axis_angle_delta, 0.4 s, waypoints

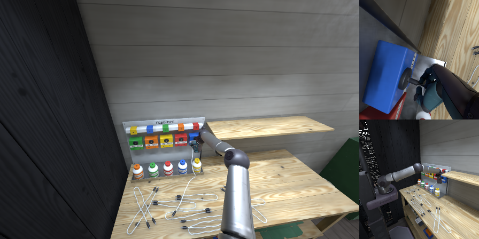R 811 -60 233, 47 68 -56, 0 -64 -77, 0, tips 18 38 105, 19 57 107, 7 44 68, -10 42 60, -21 40 55. Base. Camera 36 140 928, 87 -11 -47, -13 -99 0

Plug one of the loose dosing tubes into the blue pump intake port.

position: -0.3 0.1 0.1; rotation: -0.62 0.13 0.77 0.2; gripper: 1.4; thumb: 0.0 -1.1 0.1; index: -0.1 1.0 0.1; middle: -0.1 0.0 0.7; ring: 0.0 0.0 0.4; little: 0.0 -0.1 0.4
base: -0.1 0.1 0.0
